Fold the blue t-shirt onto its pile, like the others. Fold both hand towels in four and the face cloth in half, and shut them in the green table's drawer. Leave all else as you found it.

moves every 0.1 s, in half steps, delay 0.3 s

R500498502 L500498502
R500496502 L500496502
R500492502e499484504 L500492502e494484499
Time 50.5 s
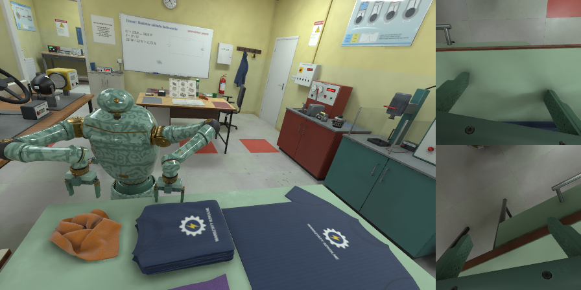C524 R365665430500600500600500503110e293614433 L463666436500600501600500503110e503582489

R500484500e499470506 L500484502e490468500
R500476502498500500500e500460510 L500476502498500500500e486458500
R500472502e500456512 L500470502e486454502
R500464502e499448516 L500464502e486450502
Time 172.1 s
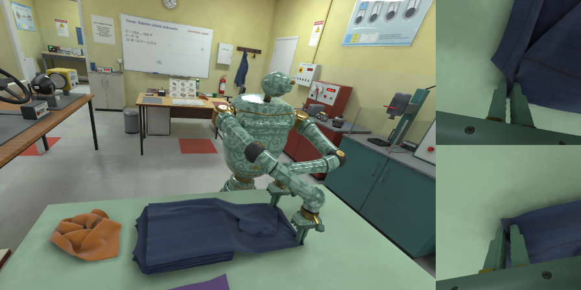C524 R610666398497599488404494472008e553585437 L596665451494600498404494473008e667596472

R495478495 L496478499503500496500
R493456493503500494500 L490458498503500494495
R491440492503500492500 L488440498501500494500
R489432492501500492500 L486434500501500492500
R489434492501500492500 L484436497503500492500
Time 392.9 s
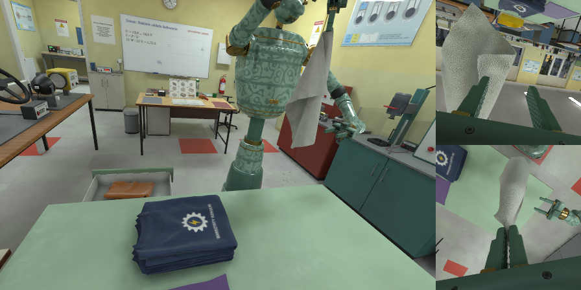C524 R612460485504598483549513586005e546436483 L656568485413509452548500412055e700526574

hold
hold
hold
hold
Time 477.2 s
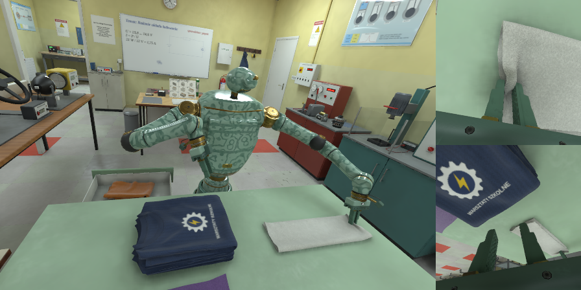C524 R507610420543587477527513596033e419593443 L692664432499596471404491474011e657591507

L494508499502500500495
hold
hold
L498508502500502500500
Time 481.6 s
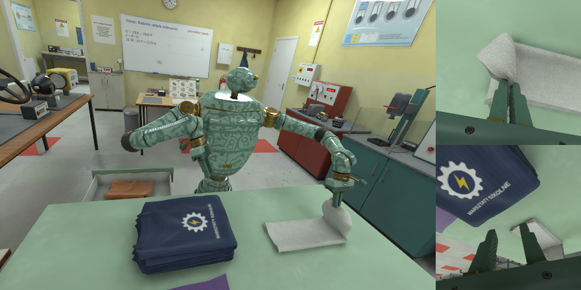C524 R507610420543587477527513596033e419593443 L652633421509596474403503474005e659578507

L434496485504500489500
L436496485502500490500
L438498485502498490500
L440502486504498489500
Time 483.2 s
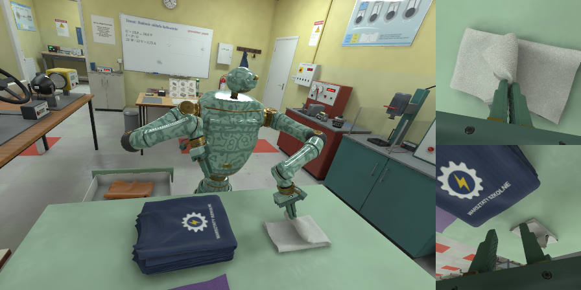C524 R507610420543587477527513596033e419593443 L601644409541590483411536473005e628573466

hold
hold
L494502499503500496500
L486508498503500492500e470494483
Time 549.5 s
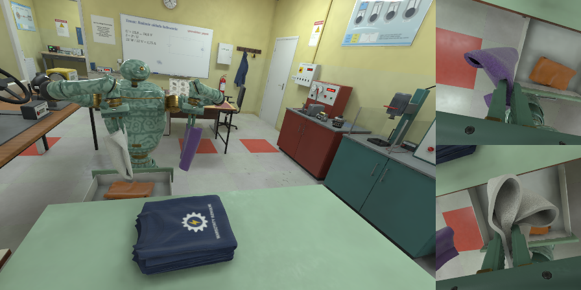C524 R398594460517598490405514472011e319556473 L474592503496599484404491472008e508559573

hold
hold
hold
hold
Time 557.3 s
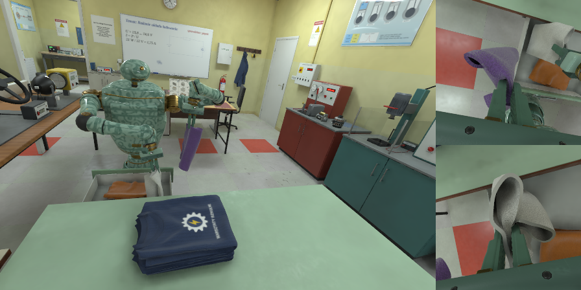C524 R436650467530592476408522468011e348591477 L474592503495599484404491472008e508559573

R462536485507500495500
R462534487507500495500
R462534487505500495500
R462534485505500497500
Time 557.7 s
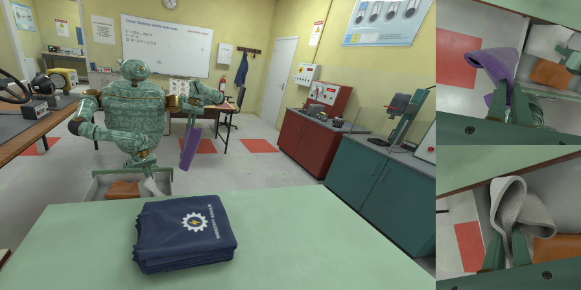C524 R429659464533592480408526470011e339598475 L474592503495599484404491472008e508559573

R462536485505500497500
R462534485505502497500
R460534487
R460534487502500498500
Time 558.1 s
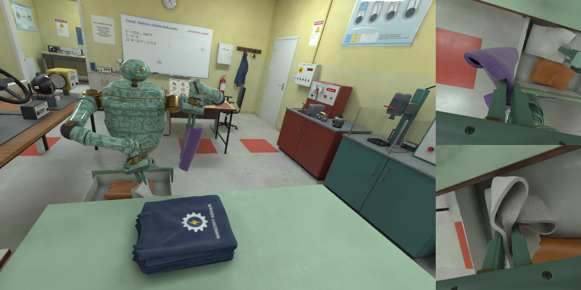C524 R420667460536592485409531471011e328605474 L474592503495599484404491472008e508559573

R460534487505500497500
R460534487
R460534485505500497500
R460534485505500497500
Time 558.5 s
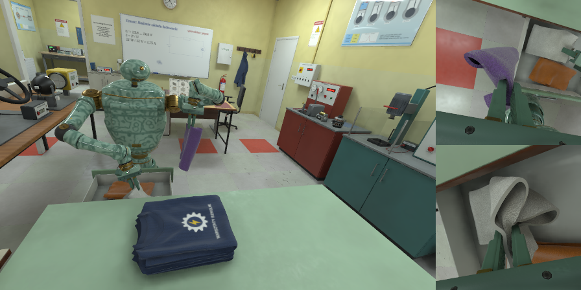C524 R413674458538592486410533472011e322608474 L474592503495599484404491472008e508559573

R460532485505502497500
R462532487504502499500
R467526490502500498500
R477518494502500498500
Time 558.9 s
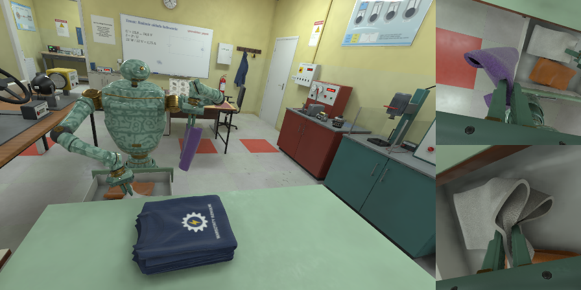C524 R404681455540591490411536473011e315612476 L474592503495599484404491472008e508559573

R487508496
hold
hold
hold
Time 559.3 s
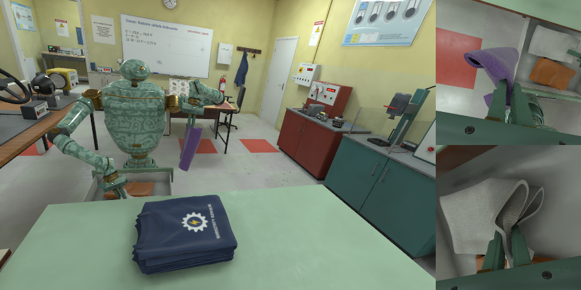C524 R398687453541591492411537474010e310615478 L474592503496599484404491472008e508559573

R496504499
R492512499
R487520496500500502500
R483524493499500504500
R479528492
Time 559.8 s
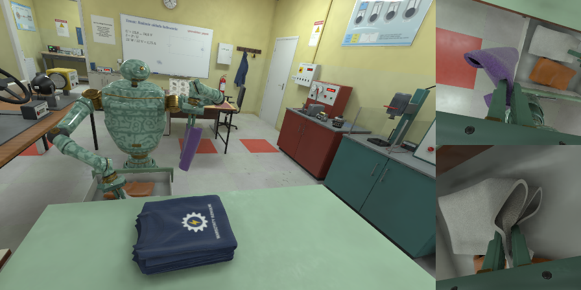C524 R397688452541591492411537475010e309615478 L474592503496599484404491472008e508559573

R481528495497500504500
R483522495
R489514496
hold
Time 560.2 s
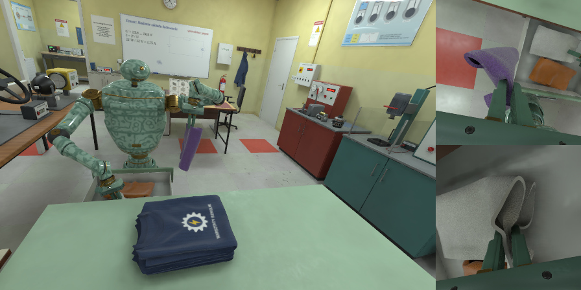C524 R393693451539592492410536474011e309617479 L474592503496599484404491472008e508559573

R498502500
hold
hold
R496498499499500504510
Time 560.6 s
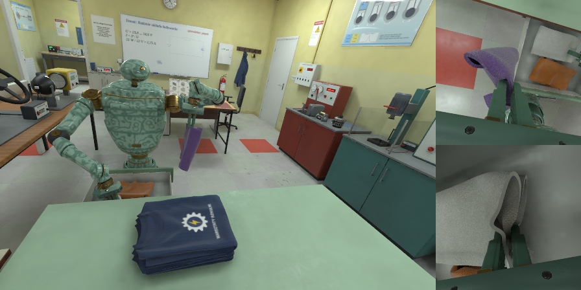C524 R391696450538592491410535474011e308618480 L474592503496599484404491472008e508559573

R494498499499500506511
R494498499499500506500
R496498499499500506511
R496496499497500506500
R494496499497500506500
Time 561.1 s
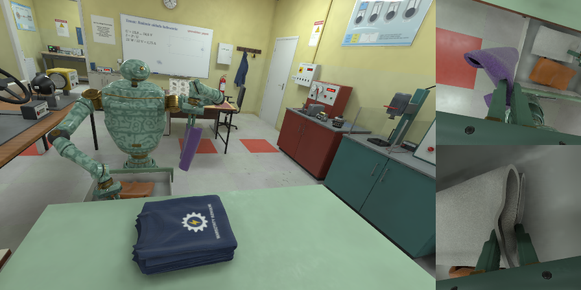C524 R390697450536593491409533474022e308618479 L474592503496599484404491472008e508559573

R496498499499500504500
hold
hold
hold
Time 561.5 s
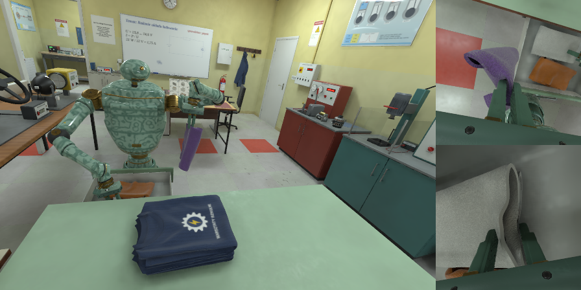C524 R389696450532594489408529473033e309617479 L474592503496599484404491472008e508559573

R490496498497500506500
R479494494496500513500
R465492490495500517500
R457494489495500519500
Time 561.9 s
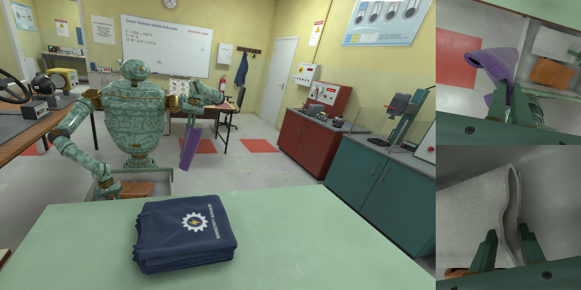C524 R389696450532594489408528473033e310617478 L474592503496599484404491472008e508559573

R451496488495500517500
R455496488497500516500
R465488494498500510500
R478476500
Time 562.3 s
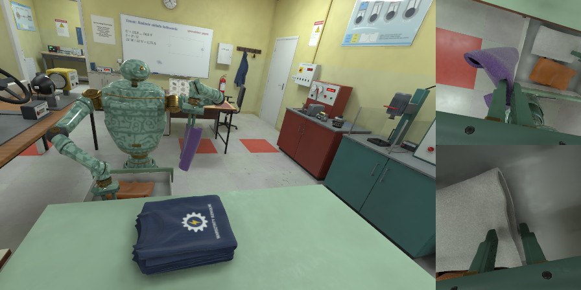C524 R383695448521597486405516473033e309613477 L474592503496599484404491472008e508559573

R483464505
R487454506
R486452508e475468494
R486456510501500496500e472470495
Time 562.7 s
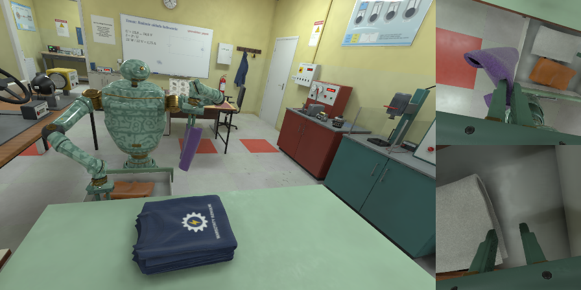C524 R375693446514598484404509472033e305610476 L474592503495599484404491472008e508559573

R484460511501500494500
R483462513501500492500
R485462518501500492500
R482466521501500492500
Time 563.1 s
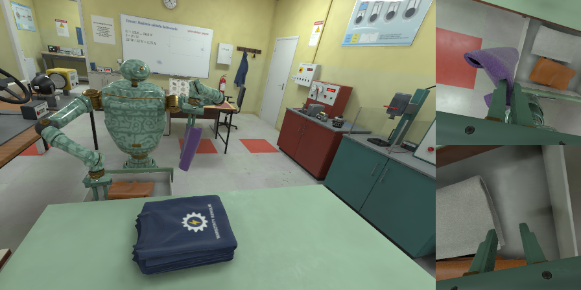C524 R372683448515598484404510472033e299603475 L474592503495599484404491472008e508559573

R482466523501500492500
R482468523501500492500
R484474520501500494500
R487482514503500496500
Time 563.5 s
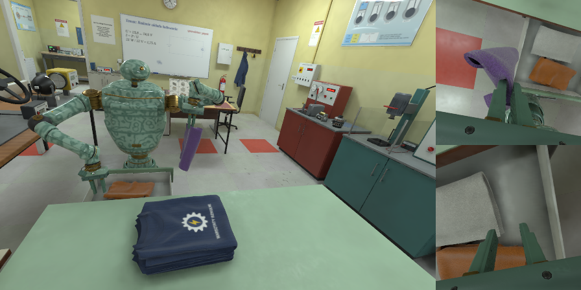C524 R369675451520597485405516473033e291600476 L474592503495599484404491472008e508559573

R492490509
R497496504500500498500
hold
hold
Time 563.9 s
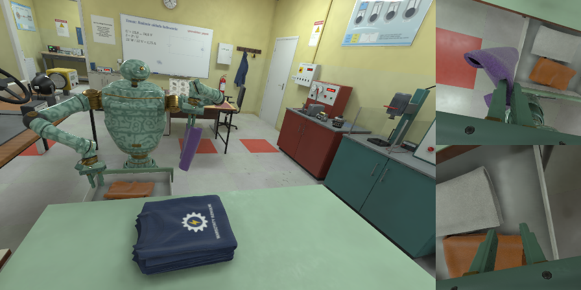C524 R366670455525596485406520473033e284598478 L474592503495599484404491472008e508559573

R485492506502508498500 L489500492
R468484511505516497500 L474504483500500502500
R449476516507522495500 L460506473
R436470519509528495500 L449508465498500502500
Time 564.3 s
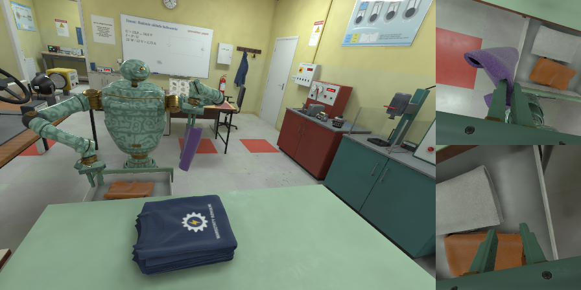C524 R365669456526596485406521473033e283598479 L474592503496599484404491472008e508559573

R432468521511532494500 L444508462498502502500
R433470521511534494500 L443508464499502504500
R439472522511534494500 L443508464
R446476521511532494500 L443510464497500504500
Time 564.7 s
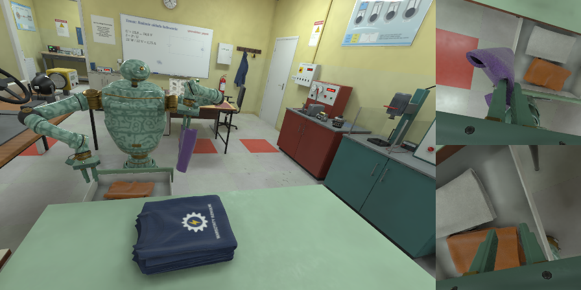C524 R356665459526595486404525489033e273596484 L467593497495599484405490472008e506558566

R452482518509532493500 L443510464
R458486517509532493500 L443508466497500504500
R465492516509530495500 L441510466497500504500
R471498515509526495500 L441510467497500504500
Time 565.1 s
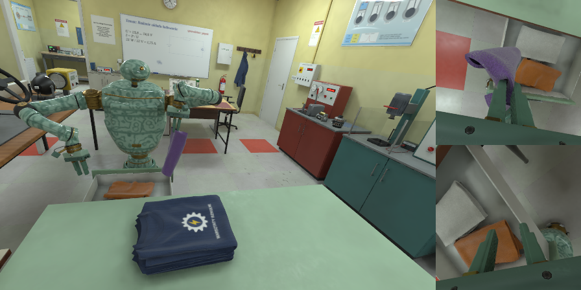C524 R343659463528595486406530515033e261592494 L455595489493598484405488473008e502556554

R475500516509524497500 L439510467
R475500516508524499500 L439508467497498504500e465492453
R475500516508524499500 L437508467e465494455
R477498516509524497500 L436506469497498504500
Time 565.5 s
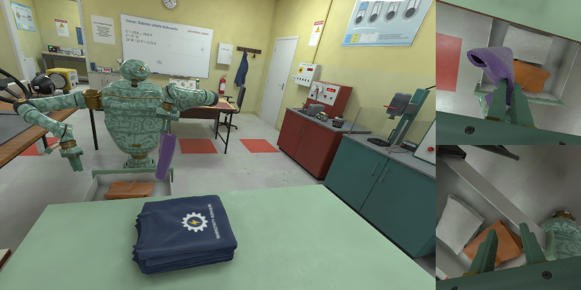C524 R335657466528595486413532537033e254590501 L442598482491598483405486473008e496556543

R479498515509524497500 L434508468
R481500515506522499500 L434510468495500503500
R481500515506522499500 L434510468
R483500513508522499500 L436510471497498504500
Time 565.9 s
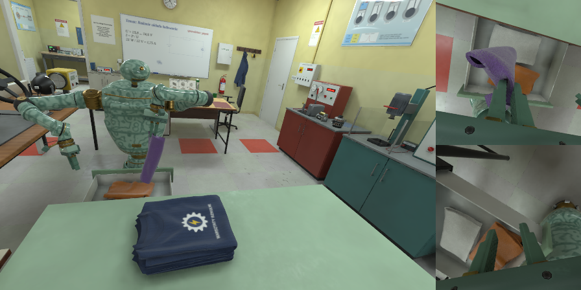C524 R329657470527595487423530556033e250588507 L427600474489598482406484471008e486555530

R486500512509524497500 L436510473497498504500
R488500512509524497500 L438512471
R488498510506524499500 L440512473497498504500
R490498509506522499500 L439514475
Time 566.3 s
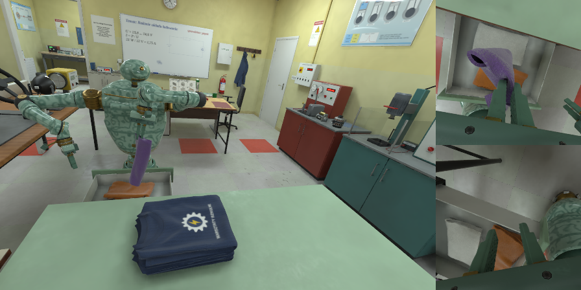C524 R326657473526596488432527568033e249588509 L415602468488597480406482471008e479556523

R495500505508522499500 L441516476495498503500
R497500504506520499500 L443518476
R500498502504512499500 L445522476497498504500
R500498502 L445526478497498504500
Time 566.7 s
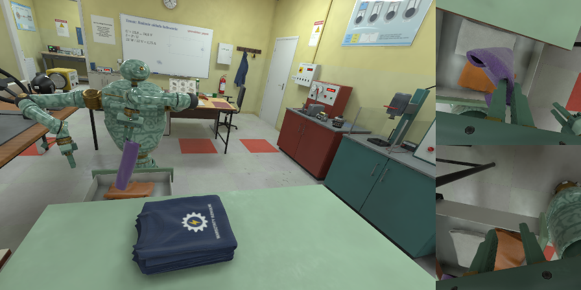C524 R324657475525596488445524580033e247587512 L402605462486597479407480470008e468557515

L446534481495498503500
L448540481495498503500
L450544481497498504500
L452548482497498504500
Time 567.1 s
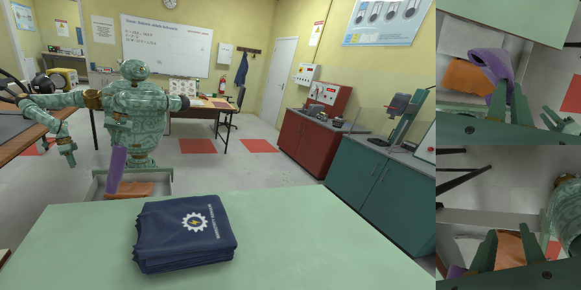C524 R323657475525596489453522586033e247587512 L390610457485596477407478469008e458561510

L452552484495496503500
L454552486
L464544488497498504500
L475532492
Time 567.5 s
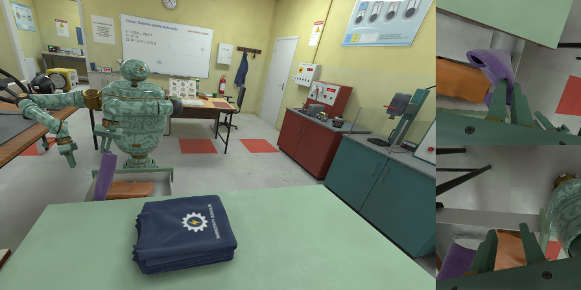C524 R323657475525596489453522586033e247587512 L378621452483595475409475468008e447569505

L489516496
L496504499
hold
hold
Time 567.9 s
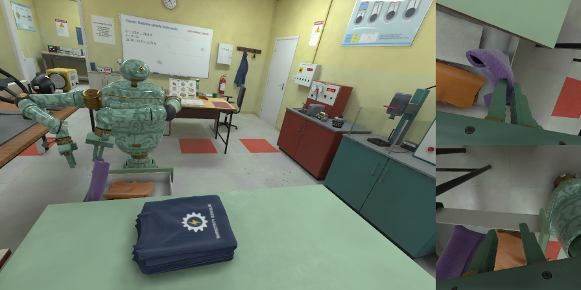C524 R323657475525596489453522586033e247587512 L371629450482595474409473467008e442574504

hold
hold
hold
hold
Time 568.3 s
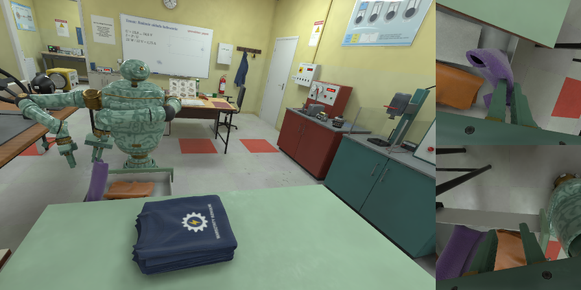C524 R323657475525596489453522586033e247587512 L371629449482595474409473467008e441574504

hold
hold
hold
hold
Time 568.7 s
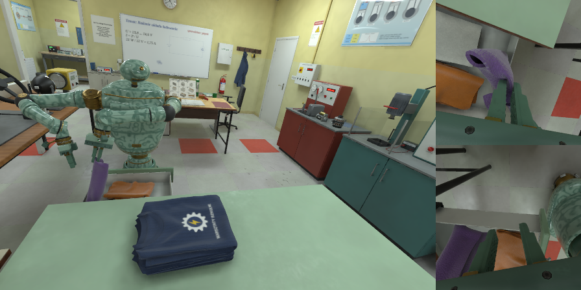C524 R323657475525596489453522586033e247587512 L371629449481595474409473467008e441574504

hold
hold
hold
hold
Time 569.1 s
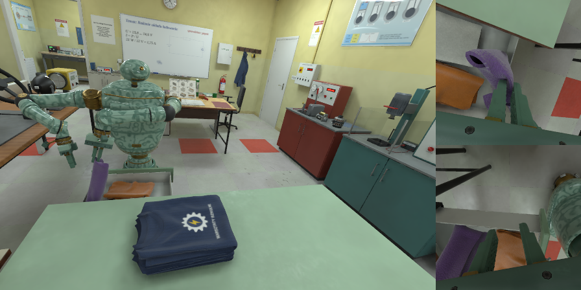C524 R323657475525596489453522586033e247587512 L371629449481595474409473467008e441574504

hold
hold
hold
hold
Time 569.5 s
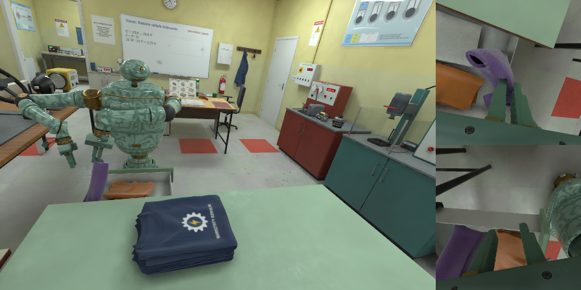C524 R323657475525596489453522586033e247587512 L371629449481595474409473467008e441574504

hold
hold
hold
hold
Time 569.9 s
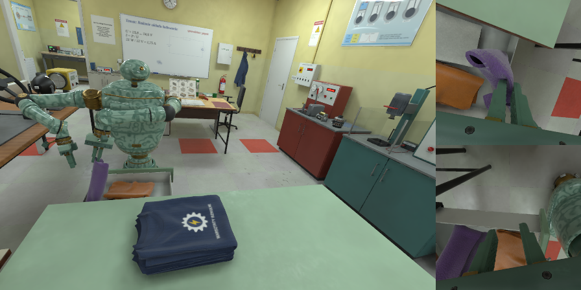C524 R323657475525596489453522586033e247587512 L371629449481595474409473467008e441574504

hold
hold
hold
hold
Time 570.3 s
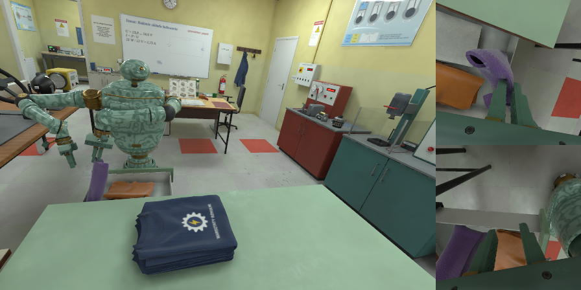C524 R323657475525596489453522586033e247587512 L371629449481595474409473467008e441574504

L506508499498500500500
L511520498
L521530497496502499500
L527532497
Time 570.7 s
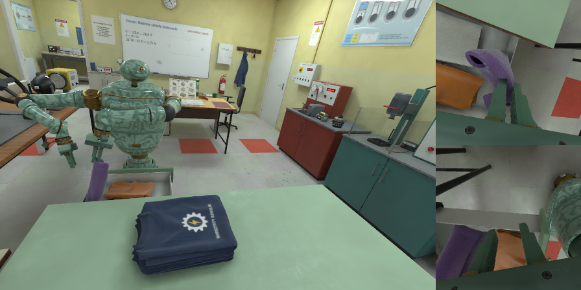C524 R323657475525596489453522586033e247587512 L371629449481595474409473467008e441574504

L534526502
L540520505498502500500
L545514510
L549512512
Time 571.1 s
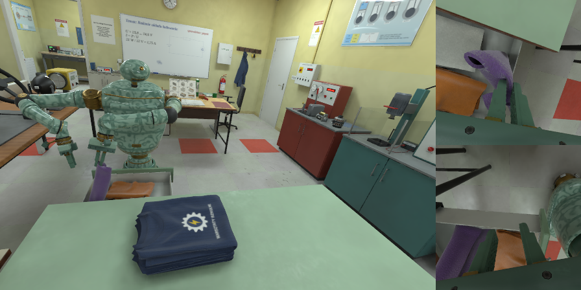C524 R323657475525596489453522586033e247587512 L374635449482594472409473469008e445577504

L549512512500502502500
L547514512
L545518512
L543522511500502502500
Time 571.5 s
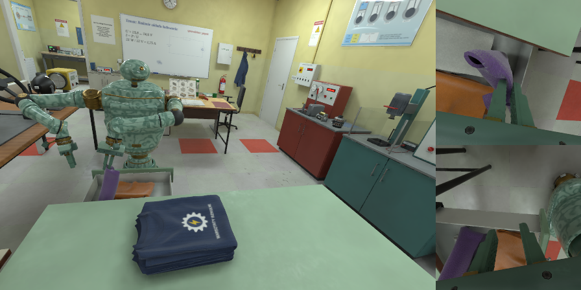C524 R323657475525596489453522586033e247587512 L384639450481594471409473470008e454579506

L541526511
L541528511502502500500
L539530511502502500500
L537530508
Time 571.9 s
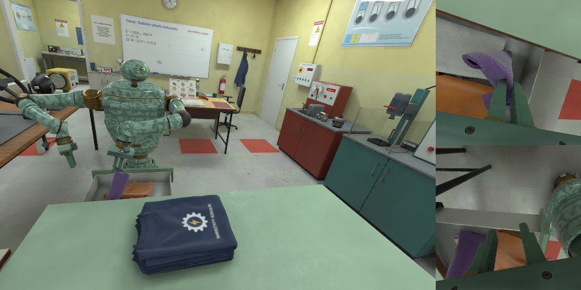C524 R323657475525596489453522586033e247587512 L393643453480593471409471471008e463582509

L537530508500502502500
L537530510
L537530510
L537532508
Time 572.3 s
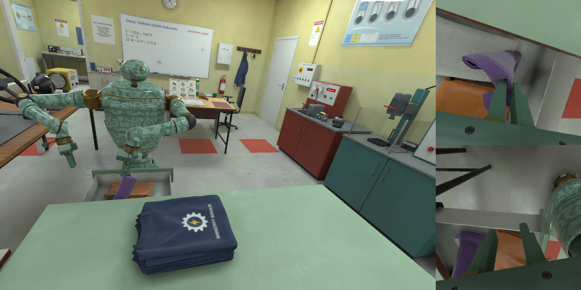C524 R323657475525596489453522586033e247587512 L401649454479594472408471472008e470586513

L537532508500502502500
L535534508
L533534508
L531536507
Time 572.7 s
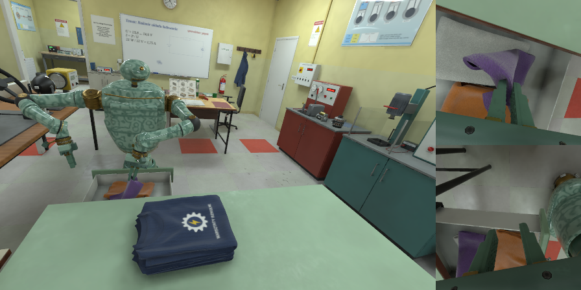C524 R323657475525596489453522586033e247587512 L409656456478593472408470473008e476589517

L531536507
L531538507
L531538507502502500500
L531538507
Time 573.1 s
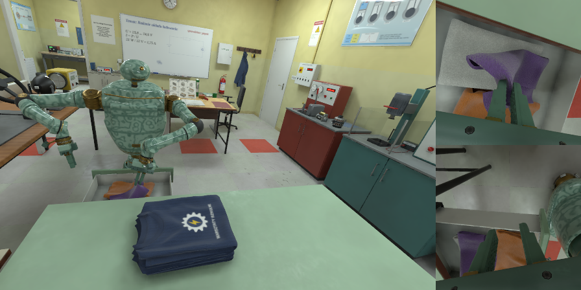C524 R323657475525596489453522586033e247587512 L416663458477593472409469474008e480594521

L529538507
L529540507500500498500
L530540505
L527538507500500498500
